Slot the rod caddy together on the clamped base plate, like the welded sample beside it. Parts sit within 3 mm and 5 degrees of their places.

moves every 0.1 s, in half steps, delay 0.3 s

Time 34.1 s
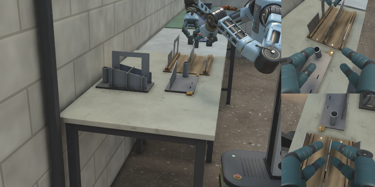C521 R574604766494581442400498507011t519485629i519512628m481512628r481488628e636599826 L579598694488564576599500516050t518533631i519467631m481467631r481533631e635600609

R532514624500512497500 L464500371497492500500
R531532620499512498500 L465500373497492500500
R526556608500512500500 L465500373498492501500
R522576590502512499500 L465498379498492501500
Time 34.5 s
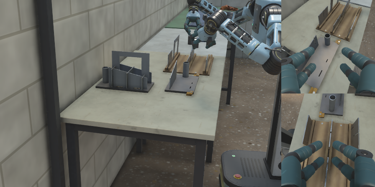C521 R579604790490581442401499515019t519481631i519517630m481516631r481483631e651594838 L572598672485564576598500520050t518533631i519467631m481467631r481533631e642601607

R517578561502510499500 L472498396
R511568535 L478498420497496500500
R506544516502504499500 L488500453
L495500478
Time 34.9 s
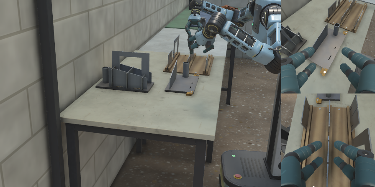C521 R584613809486580442403499522022t519481631i519519631m481519631r481481631e665591843 L565598649481564575597500525050t518533631i519467631m481467631r481533631e643599606

hold
hold
hold
hold
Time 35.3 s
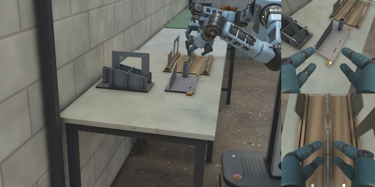C521 R585622814485581443403500525022t519481631i519519631m481519631r481481631e669592843 L562598639480564574597500526050t518533631i519467631m481467631r481533631e641596604

hold
R500500497 L501498502
L503498503
hold
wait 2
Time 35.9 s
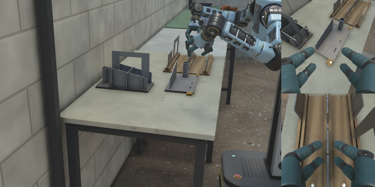C521 R585622814485581443403500525022t519481631i519519631m481519631r481481631e669592843 L562598639480564574596500526050t518533631i519467631m481467631r481533631e641596604

R504522499t500502499i500497499m500496499r500504499
R503546497t500508497i500487495m500487495r500514495
R503564497t500503499i500495498m500495498r500506498
R503564497t500508497i500487495m500487495r500513495
R504552499t500500502i500501503m500501503r500499503
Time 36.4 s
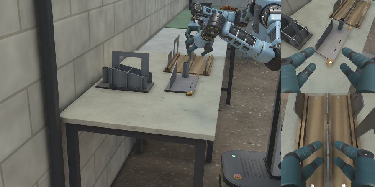C521 R585623813485581443403500525021t519481631i519519631m481519631r481482631e669592843 L562598639480564574596500526050t518533631i519467631m481467631r481533631e641596604

R503540500t500500502r500499503
R503524500t500499503i500503504m500508503r500493503
R502512499t500503501i500504501m500506501
Rt500505500
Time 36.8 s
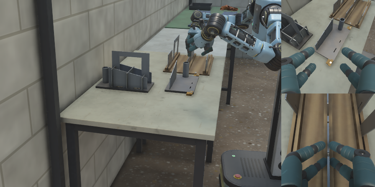C521 R585634813485581443403500525003t519488629i519508628m481509628r481492628e670596841 L562598639480564574596500526050t518533631i519467631m481467631r481533631e641596604

Rt500506500i500503500
Rt500505500
Rt500505500
Rt500509496i500485494m500485495r500516494
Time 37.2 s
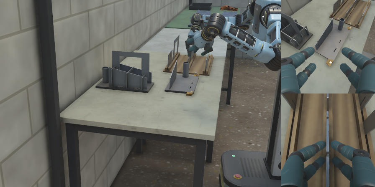C521 R585638813485581443403500525008t519489631i519513631m481516631r481485631e670597841 L562598639480564574596500526050t518533631i519467631m481467631r481533631e641596604

Rt500517490i500471485m500471486r500530485
R501500502t500523483i500462474m500462475r500538474
Ri500465476m500469479r500529480
Rt500522485r500528480 L503498500
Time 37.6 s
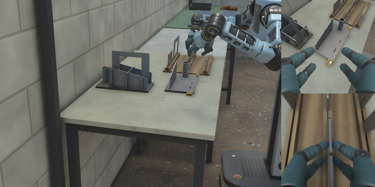C521 R585638813485581443403500525001t519496631i519513631m481515630r481487631e670597841 L562598639480564574596500526050t518533631i519467631m481467631r481533631e641596604

hold
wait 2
R503466500
R503432500
R503402500
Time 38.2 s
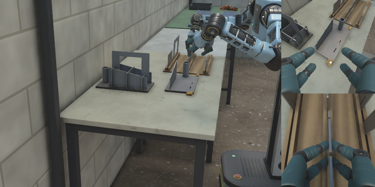C521 R585638813485581443403500525000t519497629i519510630m481509629r481495628e670597841 L562598639480564574596500526050t518533631i519467631m481467631r481533631e641596604

R503388495
R500386474
R496392451
R491416420
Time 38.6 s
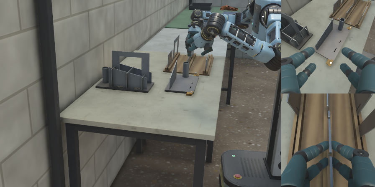C521 R585629813485581443403500526000t519497629i519510630m481509629r481495628e669594842 L561597639480565574596500526050t518533631i519467631m481467631r481533631e641596604

R488444394
R485470378
R485484372
R484492371
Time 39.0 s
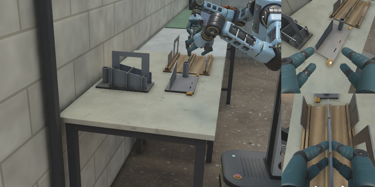C521 R584610805485581443403500526000t519497629i519510630m481509629r481495628e664591843 L562597639480565574596500526050t518533631i519467631m481467631r481533631e641596604

R486496369498500504500
R486498369
R486498369
R484496371
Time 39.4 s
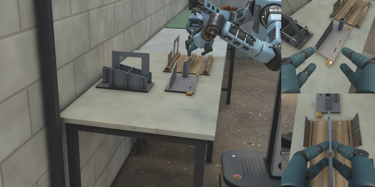C521 R581607783485581444403500525000t519497629i519510630m481509629r481495628e653595838 L561598639480565574596500526050t518533631i519467631m481467631r481533631e641596604

R484496371t500521487
R485496372
R487496371
R487496371
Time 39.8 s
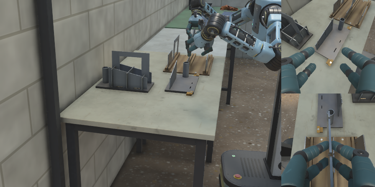C521 R577607759484581444403499525000t519497629i519510630m481509629r481495628e640600829 L561598639480565574596500526050t518533631i519467631m481467631r481533631e641596604

R484496371
R484496371500500503500
R485496372
R485496372
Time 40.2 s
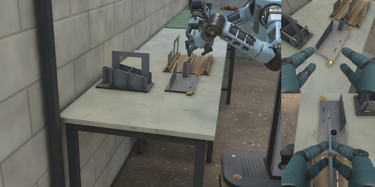C521 R574607736485581444403499525000t519497629i519510630m481509629r481495628e627601815 L561598639480565574596500526050t518533631i519467631m481467631r481533631e641596604

R487498371
R487506374
R488516378
R490540397498500504500
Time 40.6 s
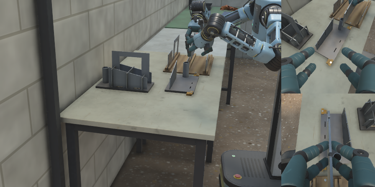C521 R570607712484581444403499525000t519497629i519510630m481509629r481495628e617599798 L561598639480565574596500526050t518533631i519467631m481467631r481533631e641596604

R492560421
R496570454
R499568480
R503566497
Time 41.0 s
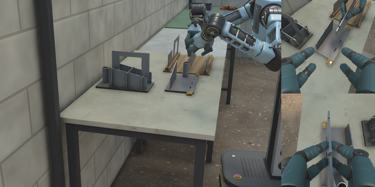C521 R567610690484581444403498525000t519497629i519510630m481509629r481495628e613596781 L561598638480564574596500526050t518533631i519467631m481467631r481533631e641596604

R504562502
R504554502
R504542502
R503526503
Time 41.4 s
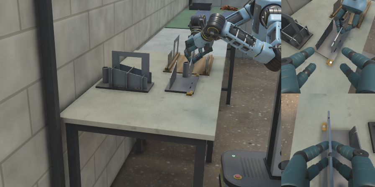C521 R566623684483581444403497525000t519497629i519510630m481509629r481495628e615600777 L561598639480564574596500526050t518533631i519467631m481467631r481533631e641596604

hold
hold
hold
hold
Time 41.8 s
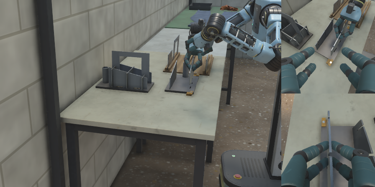C521 R566632683483581443403497525000t519497629i519510630m481509629r481495628e618604777 L561598638480564574596500526050t518533631i519467631m481467631r481533631e641596604

hold
hold
R504494505
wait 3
R510508500505502512500
R515520496509502521500
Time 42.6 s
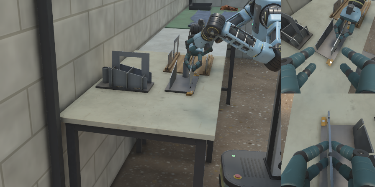C521 R566632684483581443403497525000t519497629i519510630m481509629r481495628e618604777 L561598639480564574596500526050t518533631i519467631m481467631r481533631e641596604

R517524496509502524500e506508508
R516520497507500521500e505506506
R513514500e504506505
R508508501e503504500
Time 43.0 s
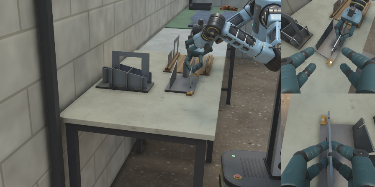C521 R567634683478581446404491526000t519497629i519510630m481509629r481495628e619605778 L561598639480564574596500526050t518533631i519467631m481467631r481533631e641596604

R504504502e502502499
R503502503t500520487i500465475m500469479r500528479e500500497
R504500502e499500498
Re500500497
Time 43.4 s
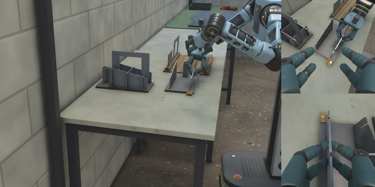C521 R569638683471580448405482526000t519497629i519510630m481509629r481495628e620606779 L561598639480564574596500526050t518533631i519467631m481467631r481533631e641596604

R507496502
R507496502
R503498503499500496500
R498498504497500490500
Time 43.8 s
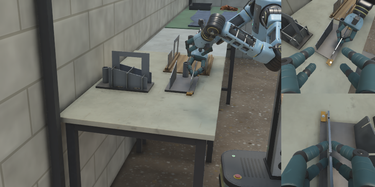C521 R569638683471580448405482526000t519496629i519510630m481509629r481495628e620607779 L561598639480564574596500526050t518533631i519467631m481467631r481533631e641596604

R494498505496500485500
R491498505496500485500
R494500505497500487500
R495500504498500491500
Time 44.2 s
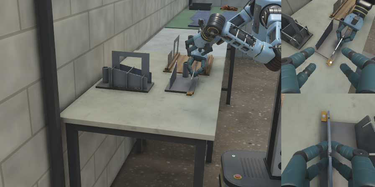C521 R569639683473581447405484526000t519496630i519509630m481509629r481495628e620607779 L561598639480564574596500526050t518533631i519467631m481467631r481533631e641596604

hold
hold
hold
R501500502t500511494i500481490m500483491r500516491
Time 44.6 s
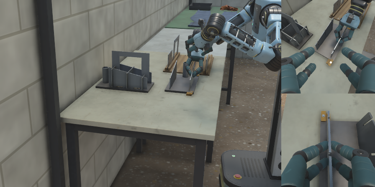C521 R567639683480581445404493526000t519496629i519509630m481509629r481495628e619606777 L561598639480564574596500526050t518533631i519467631m481467631r481533631e641596604

R500500503499500498500t500499500i500500501m500500501r500499500
R497498503t500501500i500499500m500499500r500501500
R497498503500502497500t500500499i500501500m500501500r500500499
Rt500501499m500500499r500501499
Ri500499499
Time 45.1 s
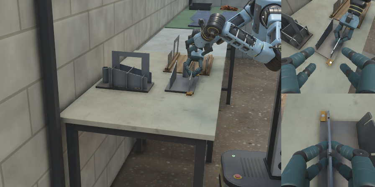C521 R567639683480581445404494526000t519495630i519510630m481509629r481494628e619606777 L562598639480564574596500526050t518533631i519467631m481467631r481533631e641596604

Rt500484500i500512499m500514500r500486501
Rt500479501i500516500m500518501r500481502
Rt500483501i500513500m500514501
Rt500494501i500504501m500503501r500493502
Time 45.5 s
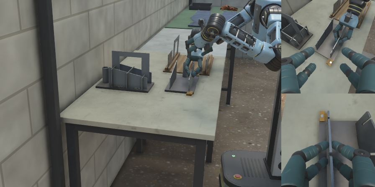C521 R566639683481582445404495527002t519494630i519512631m481511630r481493628e619606777 L561598639480564574596500526050t518533631i519467631m481467631r481533631e641596604

hold
Ri500498501
Rt500501500i500498500
Ri500499500
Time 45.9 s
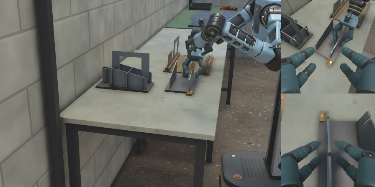C521 R566639683481582445404495527034t519475631i519525631m481526631r481476630e619606777 L562598639480564574596500526050t518533631i519467631m481467631r481533631e641596604

hold
R503492500
R503466500
R503432503t500504500i500496500m500496500r500504500
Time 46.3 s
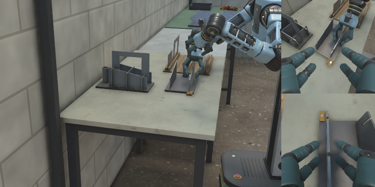C521 R566639683481582445404495527031t519477631i519523631m481523631r481477631e619606777 L562598639480564574596500526050t518533631i519467631m481467631r481533631e641596604

R502402506t500506498i500490497m500490497r500510497e474462503
R502386512t500504500i500496500m500497500r500503500 L504498507t500494500i500506500m500506500r500494500
R502380524t500507498i500489496m500489497r500512496 L505498537500502500500t500488500i500512500m500512500r500488500
R499380540502498499500t500498501i500502501m500502501r500499501 L507498572497506500500t500488500i500512500m500512500r500488500
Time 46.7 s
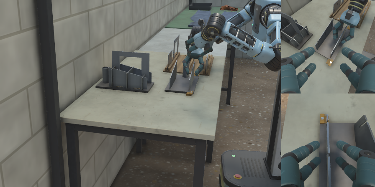C521 R566634683481582445404495527029t519477631i519523631m481522631r481477631e618604777 L561598639480564574596500526050t518533631i519467631m481467631r481533631e641596604

R498390564503498497500t500499501r500497501 L510498603497508500500t500497499i500505499m500505499r500495499
R496402583 L511496620494510499500t500489496i500518494m500518494r500482494
R497428603503500497500r500497501 L511496630494512499500t500496499i500506498m500505499r500495499
R496452618503500497500 L513496632494514499500t500488497i500518494m500517495r500483495
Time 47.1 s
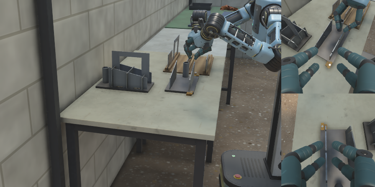C521 R566613687481582446404495527014t519484630i519514629m481514629r481486629e613596779 L562598644481565574597500525032t518523631i519475631m481476631r481524631e641597605

R493476627503500497500 L513498632497514500500t500502503i500496503m500495503r500505503
R493490633503500497500 L513498629497514500500t500497500i500506499m500506499r500494499
R494498634505500496500 L511498630497514500500t500506502i500491503m500491503r500509503
R494500634e529500582 L511496630494514499500
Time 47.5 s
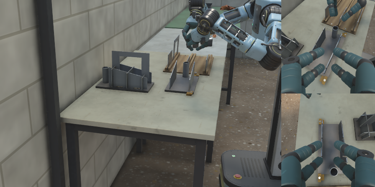C521 R565599704482583447404496526021t519481631i519519631m481519631r481481631e612592788 L564598666487568572598500518013t518516629i519487628m481487628r481513628e636595605

R493500633505500496500 L513496632494514499500t500504501i500493502m500493502r500507502
R494500634 L513496632496514501500
R496502633503498497500 L513498632496516501500
R496502633503498497500 L513496632494516502500
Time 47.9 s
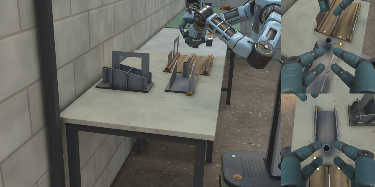C521 R564597728483584448404497526021t519481631i519519631m481519631r481481631e616594803 L566598690494570571600500509017t518518630i519485630m481484630r481516630e624596612

R494502634505500496500 L511496633493516501500
R494502634505500496500 L511498633494514502500
R494502634 L513498632496514501500
R494500632504500499500e535474552 L513502629496514501500
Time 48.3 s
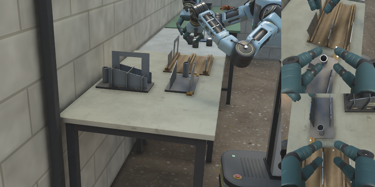C521 R563597752484585449403497526021t519481631i519519631m481519631r481481631e623593816 L568598713500573568600500500021t518519631i519482631m481481631r481519631e610598626

R496500630504500499500e533462553 L512512628494514502500
R494500632506500498500e528462544 L511530623494514502500
R496500630 L511554610494514502500
R495502629503500497500 L509578593497512503500
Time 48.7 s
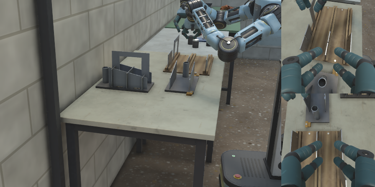C521 R561598776486586451403499526021t519481631i519519631m481519631r481481631e630590826 L570598737507576565600499490021t518519631i519481631m481481631r481519631e599597645

R494512624503500497500 L507600569497512503500
R494524616 L505610547497510503500
R495532592504500499500 L503598529497508503500
R499536565 L503578516497506503500
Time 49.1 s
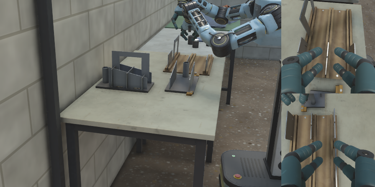C521 R560598800487587452403499525021t519481631i519519631m481519631r481481631e635585833 L571606758512578561598499481021t518519631i519481631m481481631r481519631e596596662

R500526534 L502546506
L503520500
R503502500
hold
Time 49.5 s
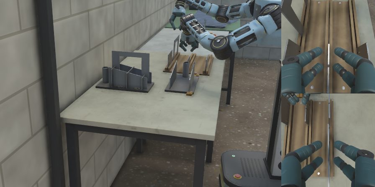C521 R559603819488588453403500525021t519481631i519519631m481519631r481481631e637583835 L572624765515580558597500476021t518519631i519481631m481481631r481519631e598601667

hold
hold
hold
R501498494 L502498496
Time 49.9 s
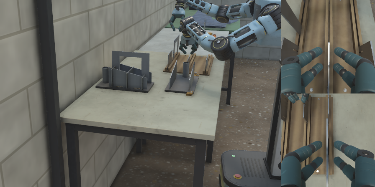C521 R559605821488588454403500525021t519481631i519519631m481519631r481481631e637583835 L572627765515580558597500475021t518519631i519481631m481481631r481519631e599602668

R499498493
hold
hold
hold
L502524496t500497500i500502500m500503500r500497500
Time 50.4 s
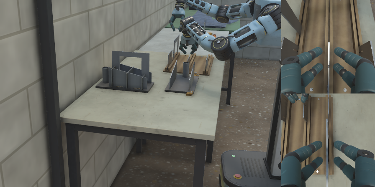C521 R559605820488588454403500525021t519481631i519519631m481519631r481481631e637583835 L572627765515580558597500475021t518519631i519481631m481481631r481519631e599602667

L502548493t500496499i500507498m500507498r500493498
L504566492502502499500t500497500i500502500m500502500r500498500
L502564493t500494498i500509497m500509497r500491497
L503554495t500497501i500502501m500502501r500498501
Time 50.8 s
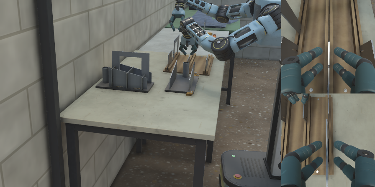C521 R559605820488588454403500525021t519481631i519519631m481519631r481481631e637583835 L572629765515580558597500475019t518518631i519482631m481482631r481518631e599602667

L502540496t500497501i500502501m500503501r500497501
L503524497t500498501i500501502m500501502r500499502
L502510499t500496500i500503501m500503501r500497501
Lt500495500i500504500m500505500r500495500
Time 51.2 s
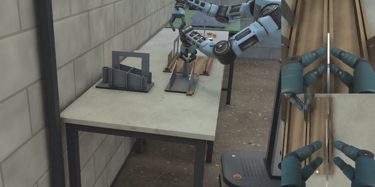C521 R559605820488588454403500525021t519481631i519519631m481519631r481481631e637583835 L572640764516580558597500474008t518513630i519488630m481488630r481512630e602607666

Lt500495500i500505500m500505500r500495500
Lt500495500i500505500m500506500r500495500
Lt500494497i500511495m500511495r500489495
Lt500484491i500525485m500525485r500475485
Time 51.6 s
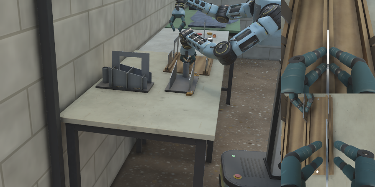C521 R559605820488588454403500525021t519481631i519519631m481519631r481481631e637583835 L572642764516580558597500474002t518509631i519490631m481491631r481509631e603608666

Lt500476484i500536473m500536472r500464473
Lt500476484i500535473m500536472r500464472
L502492496
L502466496500498500500
L502434493500494500500
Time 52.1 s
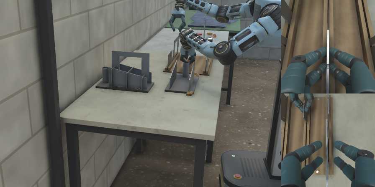C521 R559605820488588454403500525021t519481631i519519631m481519631r481481631e637583835 L572643764516580558597500474000t518506630i519493631m481493631r481507631e603608667

L500404484500484503500
L499388470500472503500
L493386451501462502500e483474454
L489398434500458500500
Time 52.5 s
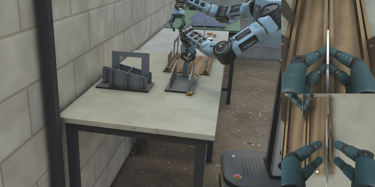C521 R559605820488588454403500525021t519481631i519519631m481519631r481481631e637583835 L572637764515580559597500476000t518506630i519493631m481493631r481507631e602606666

L484420415500456500500
L481442404500456500500
L479466398500456500500
L479484396500456500500
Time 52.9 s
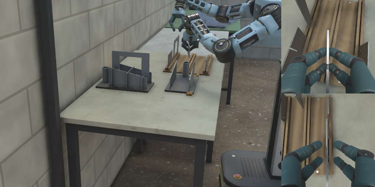C521 R559605820488588454403500525021t519481631i519519631m481519631r481481631e637583835 L570618757501580560600501496000t518506630i519493631m481493631r481507631e599602658

L479494396500456500500
L479498396500454500500
L479498396500454500500t500478486
L479500396500454500500
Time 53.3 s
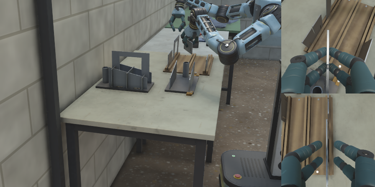C521 R559605820488588454403500525021t519481631i519519631m481519631r481481631e637583835 L566611739485580558597501524000t518506630i519493631m481493631r481507631e602602644

R503498497 L477500397499456498500
L479500398497456500500
L477498397497454500500e539478440
L477498397498454501500
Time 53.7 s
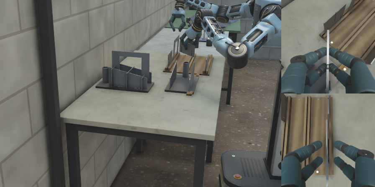C521 R559605820488588454403500525021t519481631i519519631m481519631r481481631e637583835 L561611721469579552586501550000t518506630i519493631m481493631r481507631e609602631

L478498394498454501500
L478500391498454501500
L475502388500454500500
L475510388500456500500
